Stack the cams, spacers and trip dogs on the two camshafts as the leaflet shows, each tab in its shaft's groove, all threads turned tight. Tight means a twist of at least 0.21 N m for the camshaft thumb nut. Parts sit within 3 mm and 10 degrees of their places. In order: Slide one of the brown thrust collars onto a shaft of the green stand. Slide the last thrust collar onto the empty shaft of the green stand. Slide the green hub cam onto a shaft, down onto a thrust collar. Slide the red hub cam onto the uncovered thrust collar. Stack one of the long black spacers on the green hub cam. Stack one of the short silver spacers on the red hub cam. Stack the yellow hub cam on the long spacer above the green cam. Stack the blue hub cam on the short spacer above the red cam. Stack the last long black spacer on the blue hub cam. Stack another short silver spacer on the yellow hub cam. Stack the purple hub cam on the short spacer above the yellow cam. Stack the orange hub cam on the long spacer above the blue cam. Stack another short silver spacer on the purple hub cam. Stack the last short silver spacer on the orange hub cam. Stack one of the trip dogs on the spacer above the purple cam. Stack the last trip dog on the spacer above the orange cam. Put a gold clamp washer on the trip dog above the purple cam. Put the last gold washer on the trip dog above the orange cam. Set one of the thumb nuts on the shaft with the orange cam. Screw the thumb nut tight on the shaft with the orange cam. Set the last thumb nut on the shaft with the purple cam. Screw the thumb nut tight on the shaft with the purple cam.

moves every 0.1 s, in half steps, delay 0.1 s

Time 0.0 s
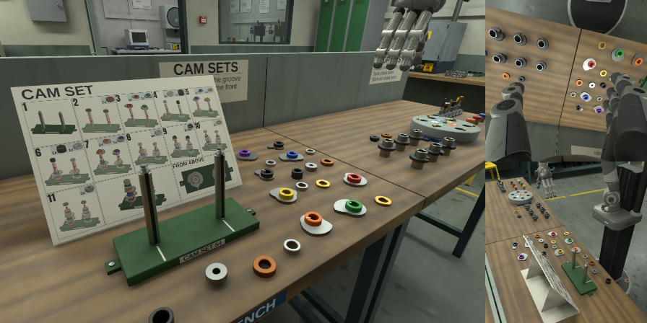C526 R605511432500600500427500432152t500408676i530590678m500590678r470590678e618423336

hold
Ri500503499r500503499
Ri500513494r500513494
Ri500520490r500520490
Ri500527483r500527483
Ri500521485r500521485
Ri500513489r500513489
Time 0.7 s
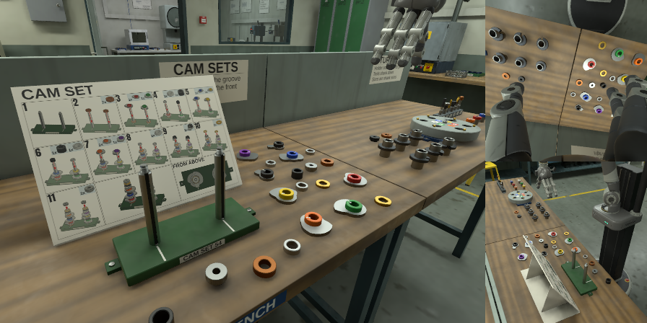C526 R605511432500600500427500432152t500407676i530618663m500590678r470618663e618423336

Ri500507494r500507494
hold
Rt500501500m500499500
R491492496t500509500m500491500
R476480488t500512500m500488500
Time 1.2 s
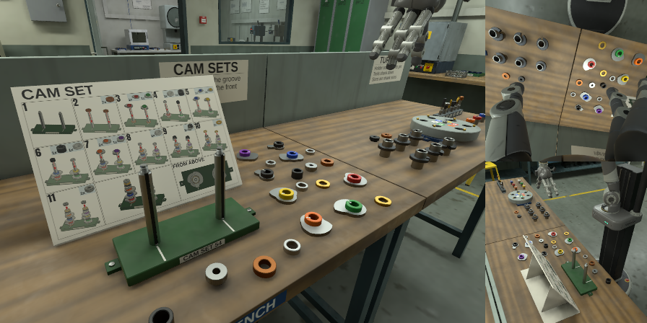C526 R604510432500600500427500432152t500410676i530625657m500587679r470625657e618423336

R447480476t500511499m500489499
R415490460500498500500t500509499m500490499
R392502452500496500500t500507500m500489500
R383508449500494500500t500507500m500488500
R380510445500494500500t500507500m500488500
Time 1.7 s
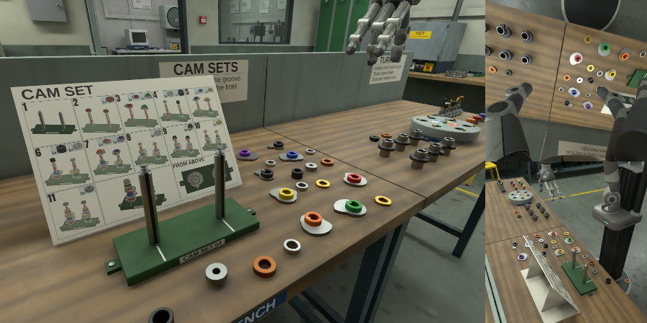C526 R577509420500600500429501430116t500426676i530625657m500565678r470625657e614421330

R380512445498492501500t500507500m500488500
R380512445498492501500t500508500m500488500
R381514447501492502500t500508500m500488500
R381514447501494502500t500509500m500488497
R380512445499494502500t500509500m500488491
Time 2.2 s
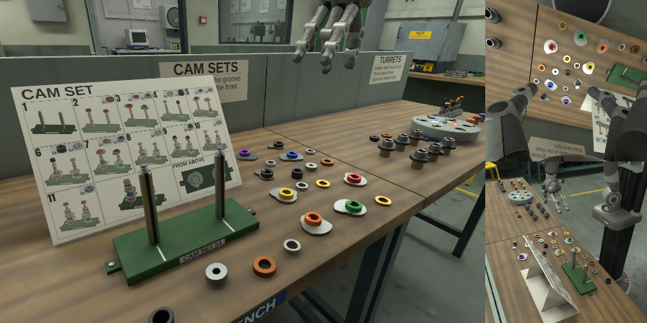C526 R547512406501600500433501426090t500436676i530625657m500549677r470625657e608422331

R383514449499494502500t500510499m500487484
R390518451501494502500t500510500m500490486
R411522459t500510500m500496493
R442526473t500511494m500498497
R471520487t500512490
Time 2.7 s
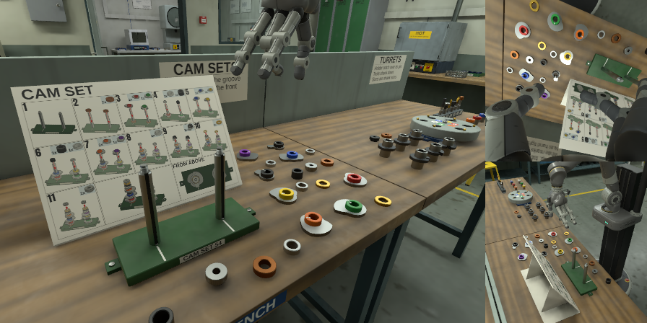C526 R521518394501600500436501423061t500450675i530625657m500534661r470625657e599426338

R491508496t500511485
Rt500511490i500499501m500497499r500499501
Rt500509499i500495504m500490496r500495504
Rt500499499i500500501m500501500r500500501
Rt500499496i500501499r500501499
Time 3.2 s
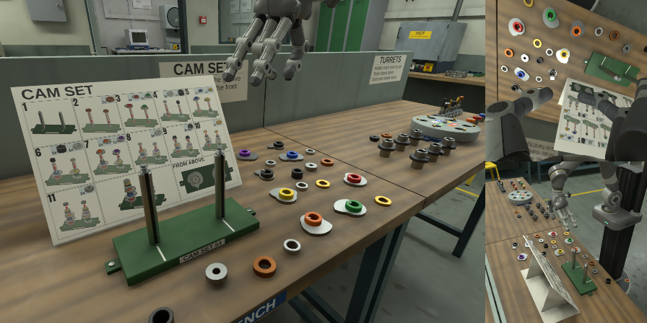C526 R519519393500600500436500423039t500465663i530622659m500528658r470622659e599426339

R502500501t500498495m500507502
R512498511
R523502522500506500500
R538524537500528500500
R549548546500550500500
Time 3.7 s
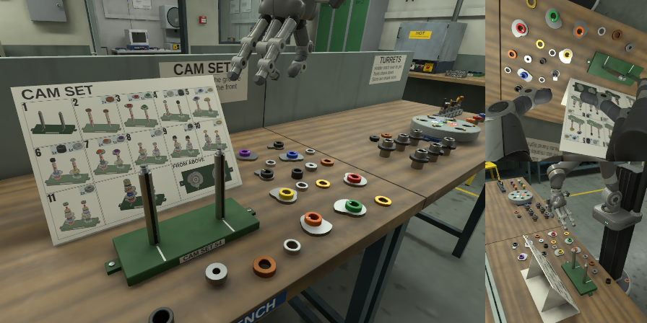C526 R524521398500600500429500430047t500464658i530624657m500535660r470624657e600426339

R552560549498568501500
R551562548500578500500
R546558545500580500500
R543554542500580500500
R543552540500584500500
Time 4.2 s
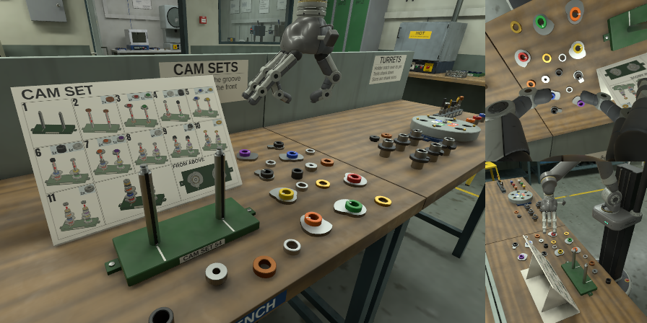C526 R538537411500600499400500495048t500464658i530624657m500535660r470624657e599428345

R540550538502584501500e500508523
R540550536502582501500
R540550536502584499500
R540548536500584500500
R540548536501582502500
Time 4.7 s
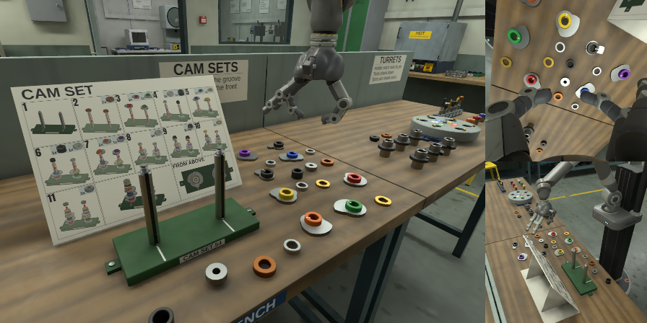C526 R549551422500600500428500569048t500464658i530624657m500535660r470624657e598431352

R542550538502582501500
R543552540502582499500
R543556542502582499500
R546560543502580499500
R548564542502574499500
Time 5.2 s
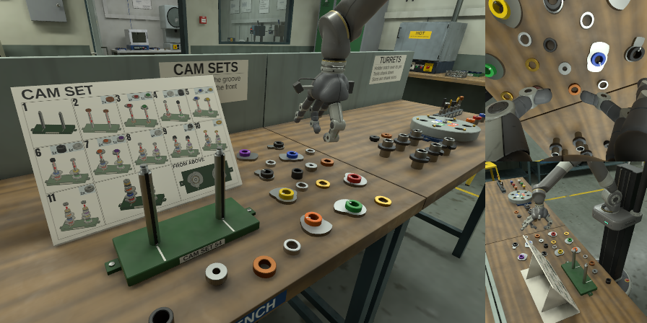C526 R561567433500600501499499600048t500464658i530624657m500535660r470624657e593437361

R545566541502564499500
R532556530502540499500
R520542517502520501500
R509522508
hold
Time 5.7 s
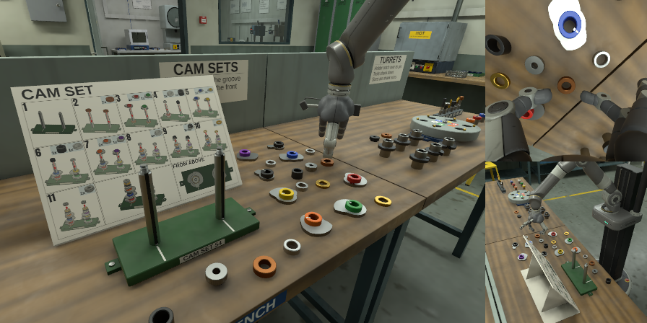C526 R569580440500600501534499594048t500464658i530624657m500535660r470624657e590444369

R499498498500500500500
R499498498
hold
R500502500
R502514499
R502526499
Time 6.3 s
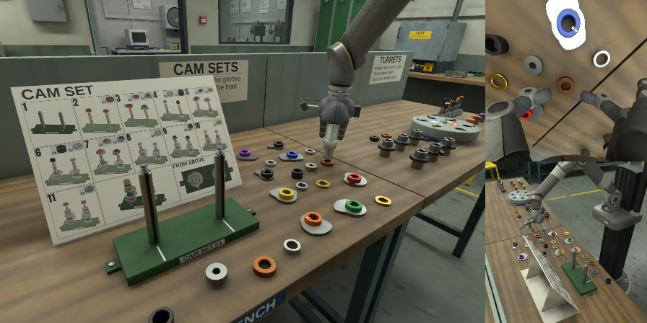C526 R569581440500600501534499594048t500464658i530624657m500535660r470624657e590445370

R502530501
R500526500
R500518500
R500510500
R500504500
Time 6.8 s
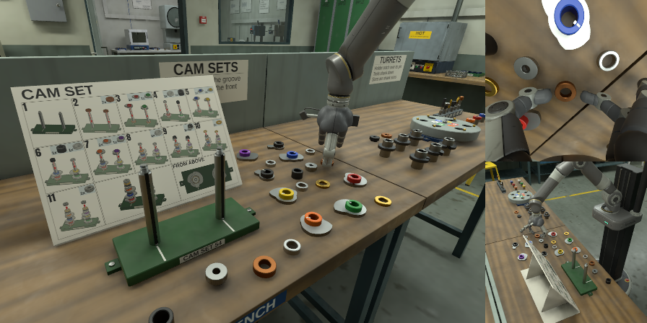C526 R569587440500600501534499594048t500464658i530624657m500535660r470624657e589448373

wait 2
Rm500499500
Rt500504500m500495500
hold
Rm500495500
Rt500506500m500495500
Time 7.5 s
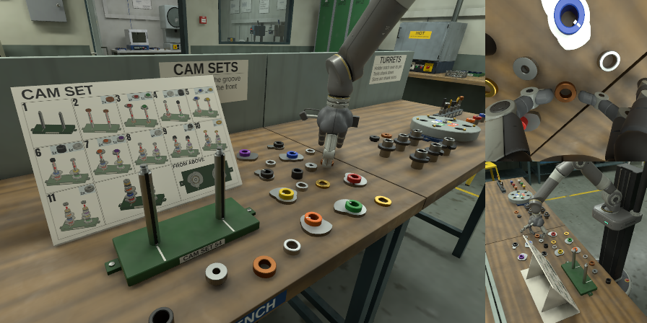C526 R569587440500600501534499594040t500467658i530624657m500530660r470624657e589448373

Rm500495500
Rm500495500
Rt500503500m500495500
Rt500500499m500498499
Rt500501498i500496504m500495497r500496504
Rt500503497i500493506m500493496r500493506
